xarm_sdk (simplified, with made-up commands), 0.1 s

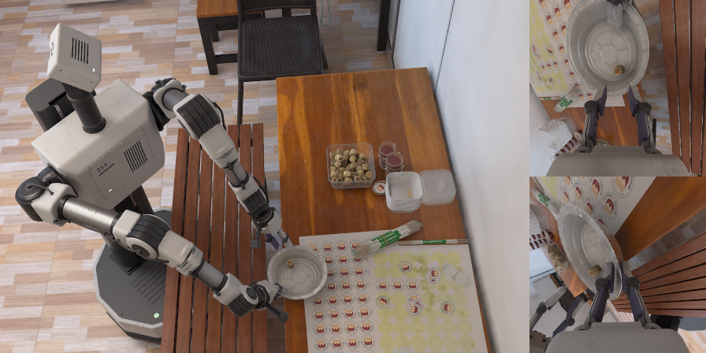R 669 100 66, -1 64 -77, 0 -77 -64, 11. L 589 196 125, 41 7 -91, -82 -42 -40, 36. Camera 1296 -398 1831, -45 36 -82, 72 69 -9
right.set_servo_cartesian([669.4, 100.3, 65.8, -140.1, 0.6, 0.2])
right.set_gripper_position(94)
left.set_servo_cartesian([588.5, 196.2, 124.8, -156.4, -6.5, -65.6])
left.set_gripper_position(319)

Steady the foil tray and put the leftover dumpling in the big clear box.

right.set_servo_cartesian([669.5, 100.2, 65.8, -140.0, 0.6, 0.2])
right.set_gripper_position(82)
left.set_servo_cartesian([597.3, 196.7, 125.5, -162.0, -6.5, -57.0])
